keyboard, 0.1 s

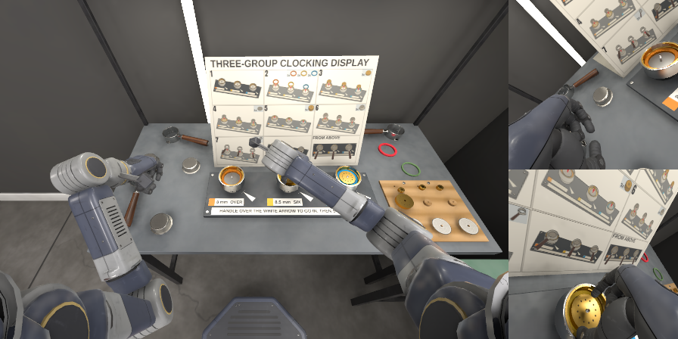R 122 596 425, 0 100 0, 64 0 77, 31, tips 15 15 125, 14 77 126, 6 45 62, -10 43 56, -22 41 51. L -292 538 349, 0 100 1, -19 1 -98, 4, tips 18 -33 106, 18 -61 108, 7 -43 74, -10 -40 66, -21 -39 60. Base. Head 0 53. Camera 659, 0 80 60, 100 0 0

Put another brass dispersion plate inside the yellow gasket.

R> d1 r2 z5 thumb 0 -2 0 index 1 3 0 middle 0 0 1 ring 0 0 1
